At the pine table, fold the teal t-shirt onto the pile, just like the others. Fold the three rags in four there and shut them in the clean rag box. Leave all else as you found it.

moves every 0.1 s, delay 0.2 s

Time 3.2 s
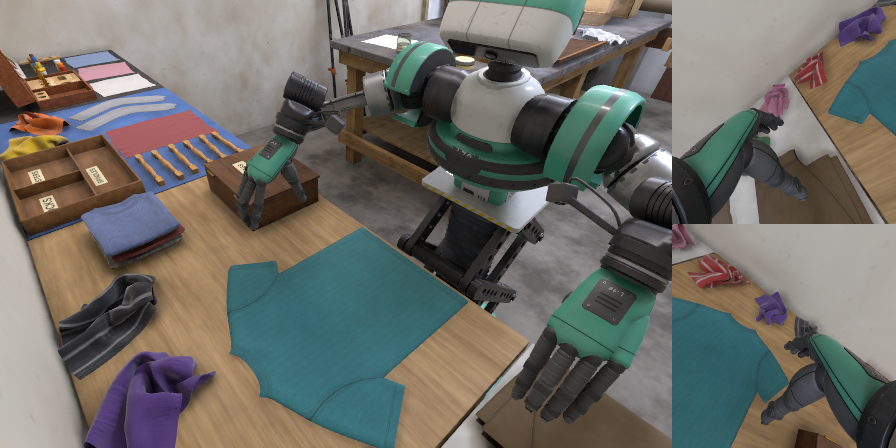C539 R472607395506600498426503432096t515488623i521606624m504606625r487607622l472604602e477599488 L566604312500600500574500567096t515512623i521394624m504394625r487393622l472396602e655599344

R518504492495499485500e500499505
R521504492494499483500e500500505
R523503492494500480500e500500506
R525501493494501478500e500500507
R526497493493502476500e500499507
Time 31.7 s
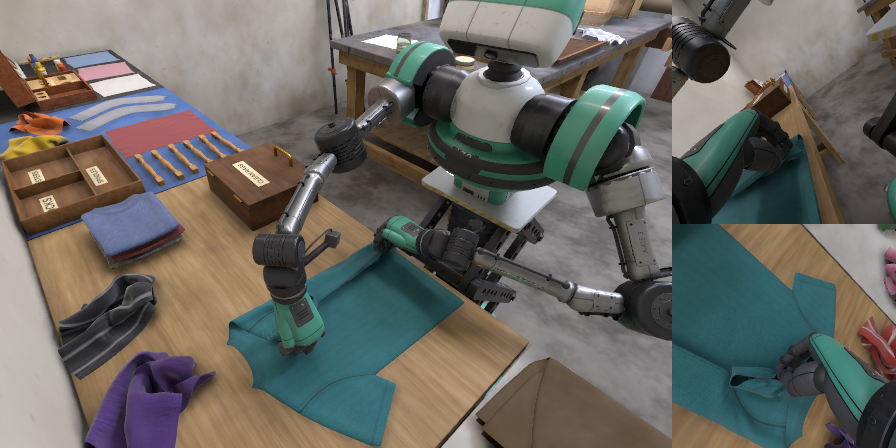C539 R484651355469588535558547434000t516548621i521557625m505556625r488551622l472554609e502593433 L532652416470589534559545433000t515448619i521445625m504448623r488449622l472448609e636628353

R502499497t500486504i503501500m500503501r500506500 L503500498t500517505i501499500m500493502l500494500
R501500499t500483504i501503500m500505501r500506500l500505500 L502500498t500517504i500496500m500492502r500494500l500494500
R502499498t500492501i500503500m500503500r500503500 L501499498t500507502m500496501r500497500l500497500
R502500498t500495500i500504500m500504500r500504500l500504500 L501500499t500505500i500495500m500496500r500495500l500496500
R502500498t500500499i500501500m500501500r500502500l500502500e502495497 L502500499t500501500i500498500m500499500r500498500
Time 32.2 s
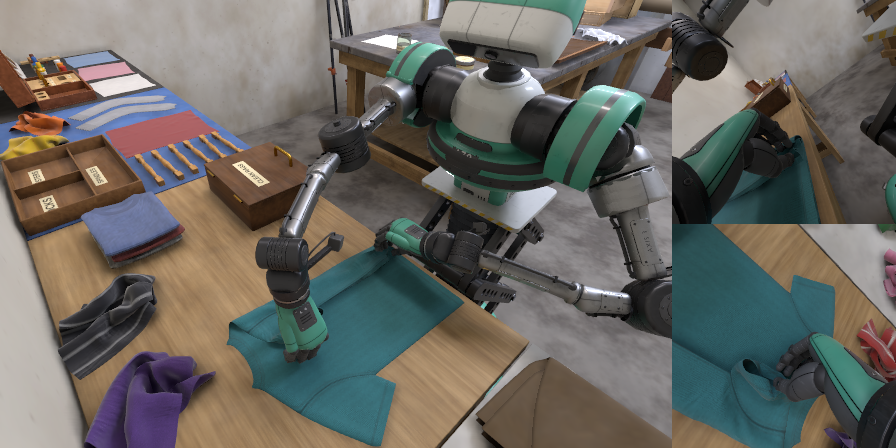C539 R485651354469588535558547434012t515533625i521560625m504560626r488560622l472562609e504592431 L533652415470589534559546433010t515466624i521441625m504440625r488440622l472438609e638627353

R502500498t500497500i500504500m500504500r500504500l500504500 L502500498t500504500i500496500m500496500r500496500l500495500
R503498496t500498500i500503500m500503500 L503499496t500502500i500498500m500498500r500498500l500498500
R507498492t500496500i500505500m500505500r500505500l500505500 L506499493t500505500i500495500m500495500r500495500l500496500
R510498488t500497500 L508498491
R508498491 L506499494
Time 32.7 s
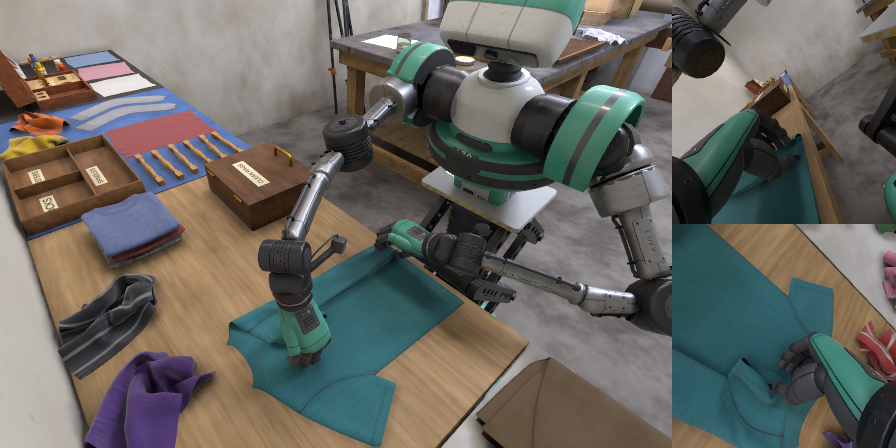C539 R486651352469588535558547434019t515529624i521564625m504564625r488564622l472567609e506590429 L534652414470589534559546433019t515470625i521436625m504436625r488436622l472433609e639626352

L503500498
Re500505501
hold
hold
Re502503500
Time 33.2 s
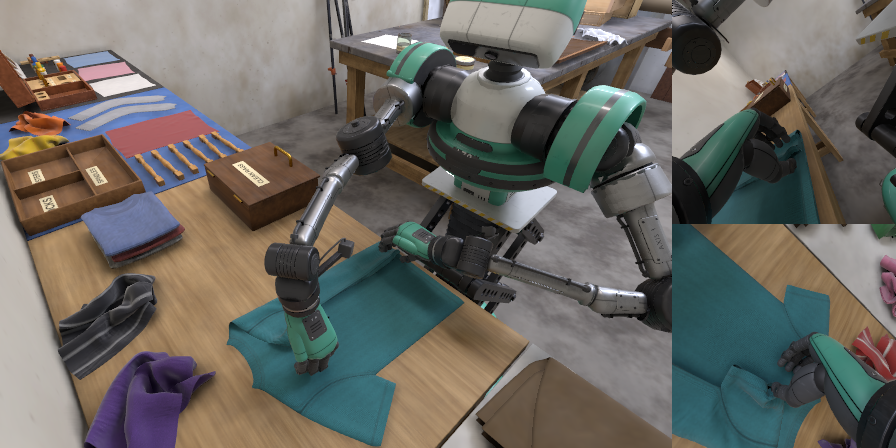C539 R489651349470588535559547434025t515527624i521567625m504567625r488568622l472570609e514589424 L536652411470589534559546433026t515474625i521433625m504433626r488432622l472431609e642624352

Rt500498500i500502500m500502500r500501500l500502500 L501499499t500502500i500499500m500499500r500499500l501498500
R502498498499500500500r500502500e508496494 L503498497i500498500m500498500r500498500
R503496495t500498500e514487491 L505498494l500498500
R507495493e510489494 L507498492
R507496495499500500500t500499500i500501500m500501500e498499500 L508498491500499500500i500499500m500499500r500499500l500499500
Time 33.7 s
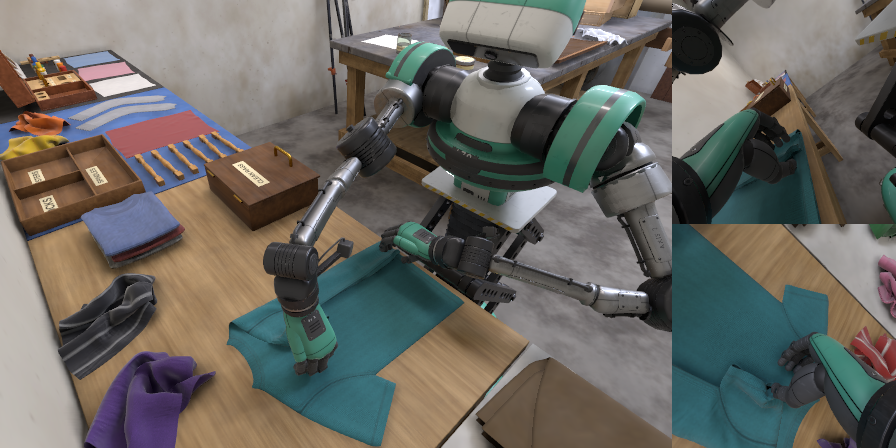C539 R489650349470589535559546433029t515525624i521569625m504569625r488569622l472571609e515589424 L537651410470589534559545433029t515475625i521431625m504431626r488431622l473429609e643623351

R504496498498501498500t500499500e479507514 L509495490499497498500
R504494503495501495500t500499500r500501500l500501500e462510525 L509492488497495495500t500501500l500499500
R504493509493502494500e455512532 L510490487496494493500
R504486510492502494500t500499500i500501500m500501500r500501500l500501500e460506533 L509487486495494494500t501502500i500499500m500499500r500499500l500499500
R505483512492502494500e465503532 L509485485495494494500
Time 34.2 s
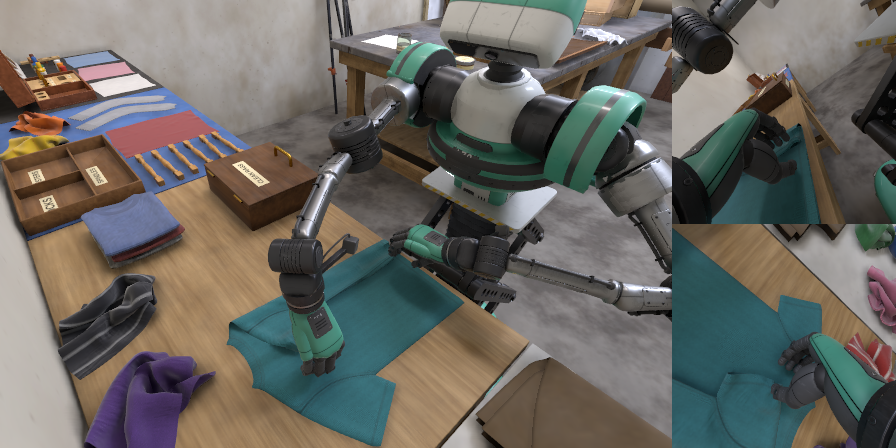C539 R492647347473591530560540431031t515524624i521570625m504570625r488570622l472572609e509589427 L542649404472591530564541435031t514476624i521430625m504430626r488430622l473428609e648617349

R506480514493502494500t500499500r500501500l500501500 L509483485496494493500l500499500
R505476518493502494500 L508481484496494493500
R503474521492502493500t500499500i500501500m500501500l500501500 L507479484496494494500i500499500m500499500r500499500l500499500
R502472526492502493500 L506477484496494494500
R501470529493502494500t500499500r500501500 L505476484496495493500t500501500l500499500
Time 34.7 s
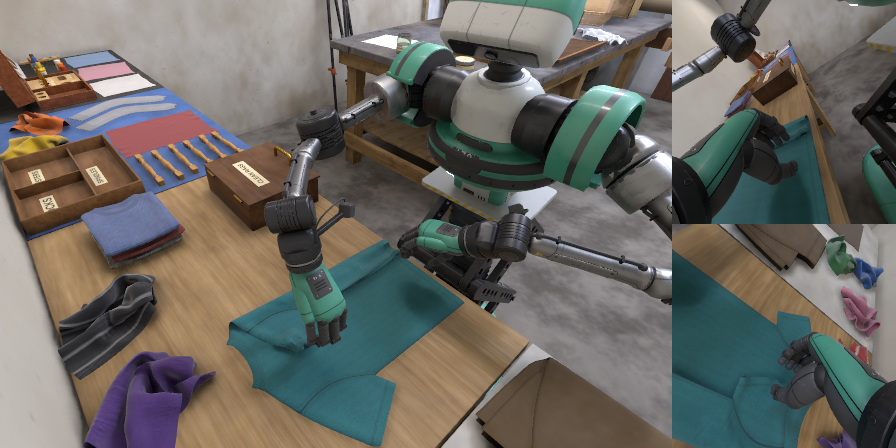C539 R495637354484597517560524424033t515523624i521571625m504571625r488572622l472573609e491592444 L547640396481596521576528441033t515477625i521429625m504429626r488429622l472427609e652606345

R500473526494502495500 L503479486496496494500
R499479521496501496500 L502483489497497496500
R499488512 L501490494498498498500
R500495505500500499500 L500496497
hold
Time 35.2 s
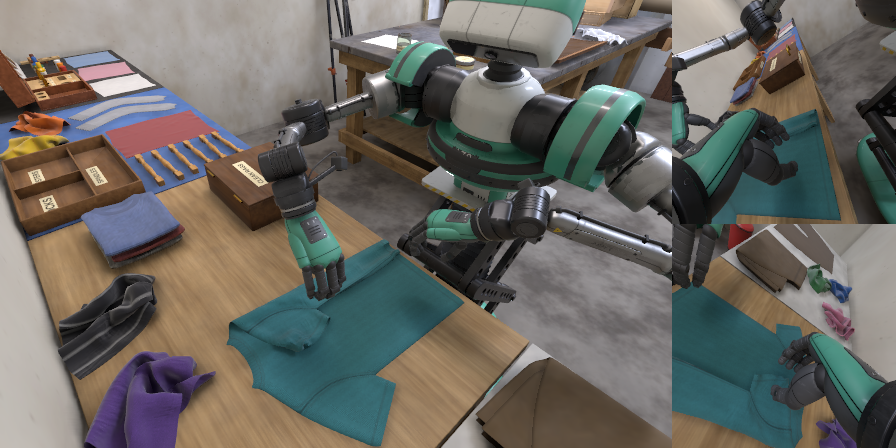C539 R495624367494600506560509420034t515522624i521572625m504572626r488573622l472574609e481593462 L549629388488598513582517446035t515478624i521428625m504428626r488428622l472426609e653599343

hold
hold
hold
R501500503499500500500r500499500 L506498492500499499500
R503500506499499499500 L513496481499498499500
R506500510498499498500 L517496467499498499500
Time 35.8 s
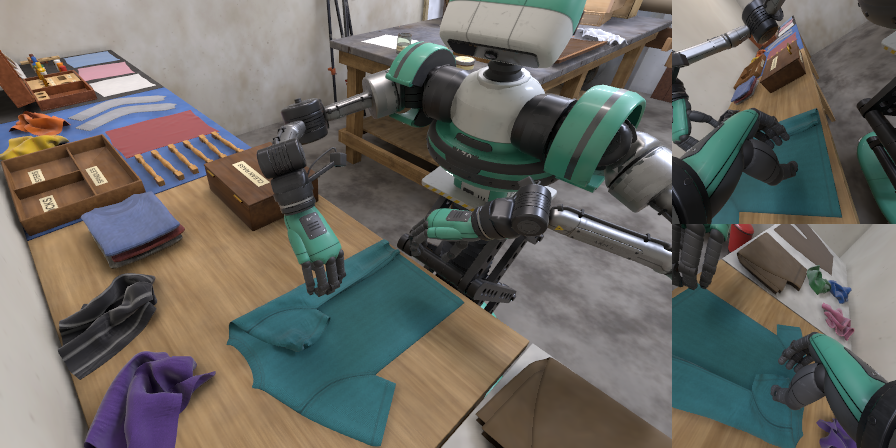C539 R495623367494600507560509420034t515522624i521572625m504572626r488573622l472574609e480593463 L549628388488598513583517446035t515478624i521428625m504428626r488428622l472426609e652599342

R509501512498499498500 L518496457499498498500
R510502514498499498500 L516496453498497498500
R512502514498498498500e497503517 L512497454498497498500
R514503515498498498500 L506499457498497497500
R516504515 L501499460498497497500
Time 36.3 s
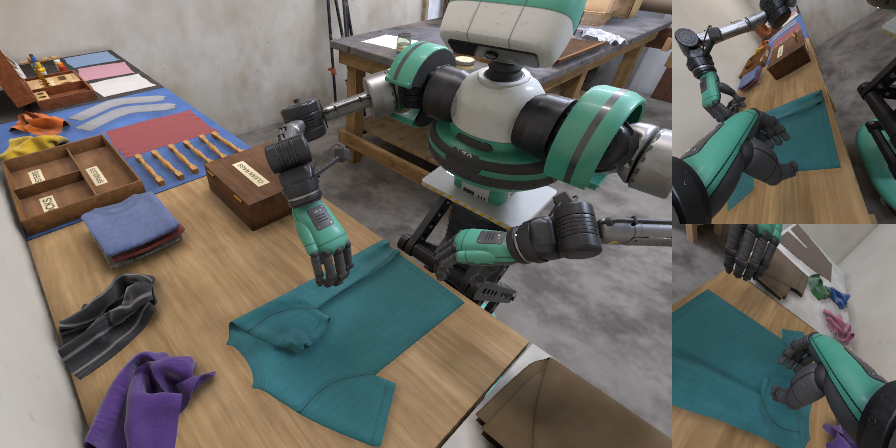C539 R499624373497600503561504421034t515522624i521572625m504572626r488572622l472574609e479596470 L558626368490599510585513450035t515478624i521428625m504428626r488428622l472426609e665577347

R517504515499499498500 L495499465498498498500
R519504515498498498500 L490500468498499498500
R523504515 L483501469498500499500
R528505515500499499500 L478503468498502499500t500501500i500499500m500499500r500499500l500499500e469547488
R534507514501499500500 L473505467498503499500
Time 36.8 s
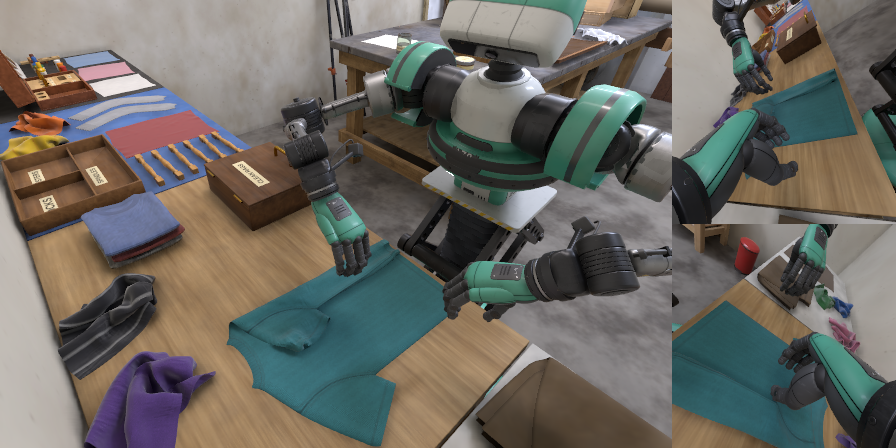C539 R508626381500600499564499423034t515522624i521572625m504572626r488572622l472574609e478598478 L557626348494600507588509452035t515478624i521428625m504428626r488428622l472426609e663581346

R538508512501499500500 L469507466498503499500t500502500i500498500m500498500r500498500l500498500
R541508510500499500500 L467508466498503500500
R542510508500498500500r500501500e501504496 L466510467498503500500
R540510504 L468511470498503500500t500501500i500499500l500499500
R538510500 L470511473498503500500
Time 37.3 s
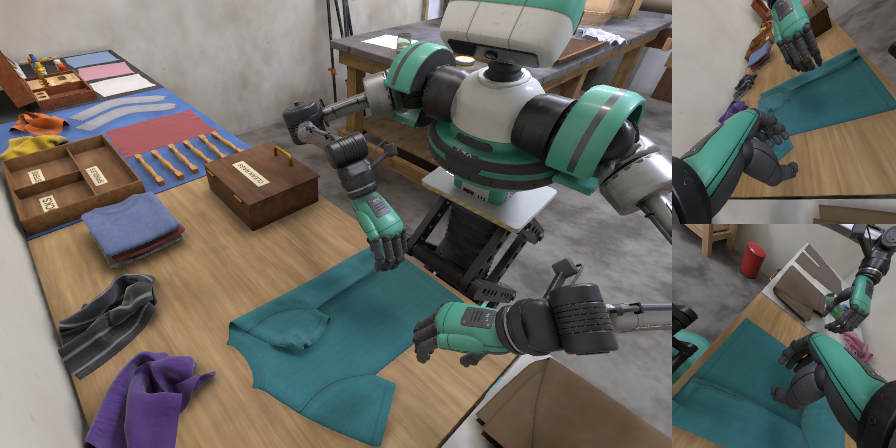C539 R527630388500600500565500424034t515522624i521572625m504572626r488572622l472574609e478601482 L543630330496600506585507448038t515480624i521426625m504426626r488426622l472424609e642602340

R539512493501499500500 L470511478498503500500
R540513486501500501500 L468512484499503501500
R541515479501500501500 L467514489499503501500
R541517477502500501500 L468517493499504502500
R532520481502500502500 L475520497499504502500
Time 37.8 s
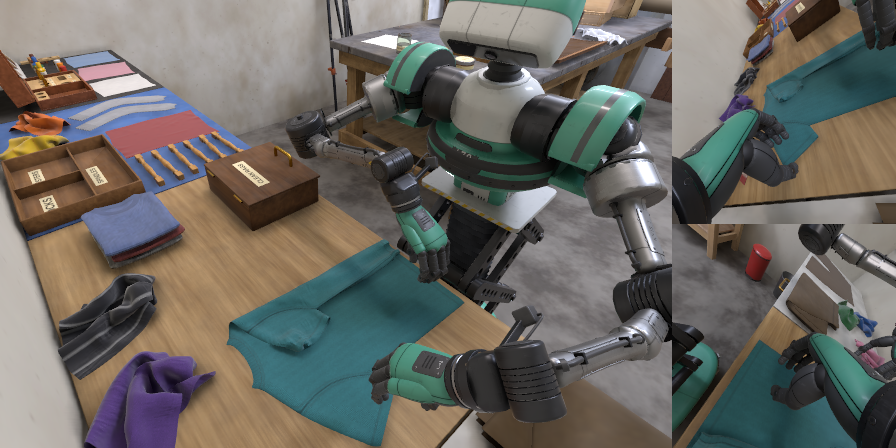C539 R548637385499600501566502425034t515522624i521572625m504572626r488573622l472574609e482605471 L527636318497600506582506443040t515480624i521426625m504426626r488426622l472423609e619607338

R521523487 L484523499499503501500
R510524494 L492523500
R503521499500500500500 L497521500
R500513501 L500513500500500501500
hold
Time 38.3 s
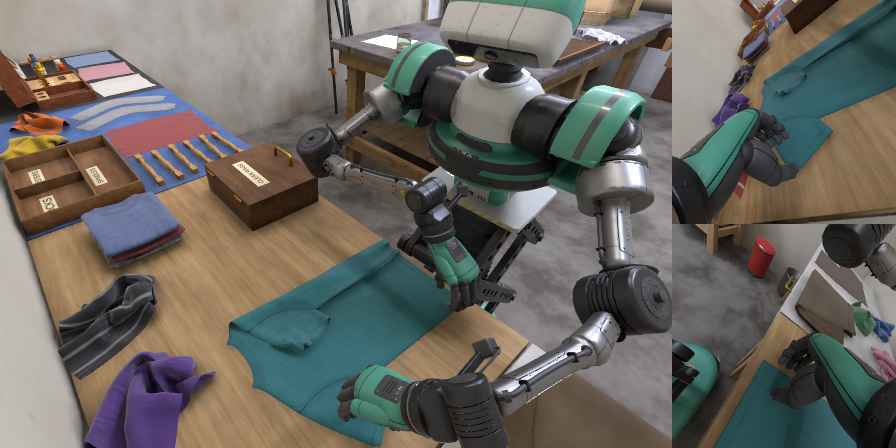C539 R561648378497600504566505425034t515522624i521572625m504572626r488573622l472574609e490610457 L517648317496600505579507438040t515480624i521426625m504426626r488426622l472423609e605608341

L500500500
hold
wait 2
R501502499 L501502500
R502504498 L501504500
R502506498 L500505500
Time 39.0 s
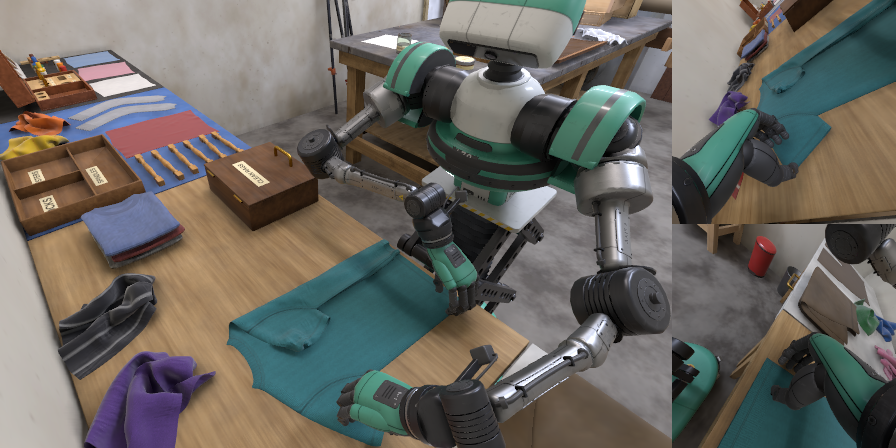C539 R561650378497600504566505425034t515522624i521572625m504572626r488573622l472574609e490612458 L517650316495600505579507439040t515480624i521426625m504426626r488426622l472423609e605610341

R502506498 L500505500
R501506499 L500505500
R501505499 L500504501
R501503499 L500503501
L500501500
